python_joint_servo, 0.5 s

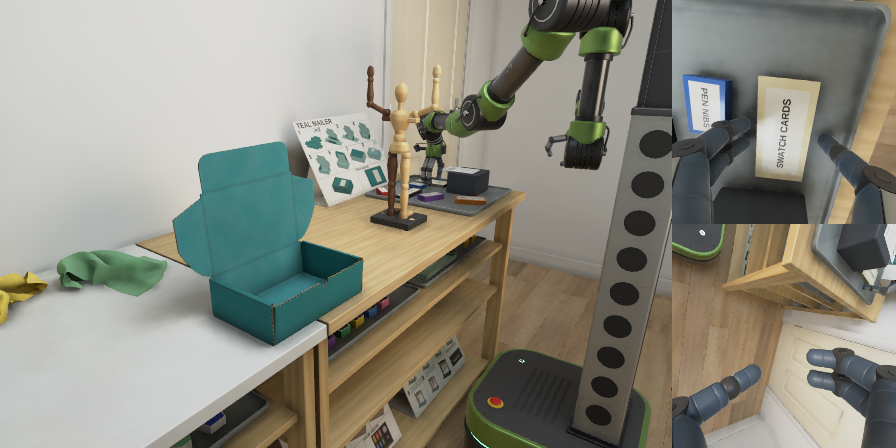R joints 79 -14 133 -2 -113 -100, 213 -469 98, 59 14 -79, 73 32 60, 42, tips 0 -30 129, 12 29 131, -12 29 130. L joints -37 42 45 33 -66 118, 576 -215 26, 0 4 -100, -2 -100 -4, 73, tips 0 46 146, 12 -44 147, -12 -44 147. Torso joints 638. Base. Camera -180 1364 436, 58 -75 -32, -79 -61 -1
right.servo_j([1.379, -0.253, 2.323, -0.034, -1.979, -1.738])
right.gripper.move(0.042)
right.move_thumb(0.000, -0.030, 0.129)
right.move_index(0.012, 0.029, 0.131)
right.move_middle(-0.012, 0.029, 0.130)
left.servo_j([-0.645, 0.740, 0.777, 0.574, -1.158, 2.061])
left.gripper.move(0.073)
left.move_thumb(0.000, 0.046, 0.146)
left.move_index(0.012, -0.044, 0.147)
left.move_middle(-0.012, -0.044, 0.147)
torso.move(0.638)
base.move(0.000, 0.000, 0.000)

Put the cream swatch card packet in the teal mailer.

right.servo_j([1.377, -0.252, 2.323, -0.034, -1.979, -1.737])
right.move_index(0.012, 0.030, 0.131)
left.servo_j([-0.645, 0.740, 0.765, 0.578, -1.146, 2.053])
left.gripper.move(0.062)
left.move_thumb(0.000, 0.038, 0.146)
left.move_index(0.012, -0.036, 0.147)
left.move_middle(-0.012, -0.036, 0.147)
